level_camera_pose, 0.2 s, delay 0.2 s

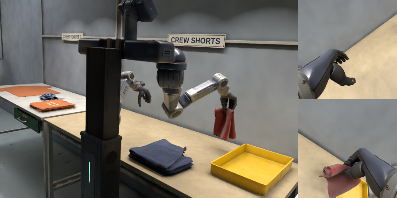R 481 344 1469, 10 99 10, 68 -14 72, 3, tips 11 33 125, 22 50 125, 3 52 127, -13 49 123, -28 49 109. L -8 369 1653, 12 98 12, -68 17 -71, 68, tips 15 -5 125, 21 -88 125, 4 -88 125, -13 -88 121, -28 -88 109. Base. Camera 612, 1 20 98, 100 -6 0
R620586617510599510568486572003t500500500i500500500m500500500r500500500l500500500 L498592663512598512432517429068t500500500i500500500m500500500r500500500l500500500 B500500500

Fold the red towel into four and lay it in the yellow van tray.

R620586617510599510569486571000t509539482i496478489m502486492r501498499l500501500 L498592663512599512432517429068 B499387500
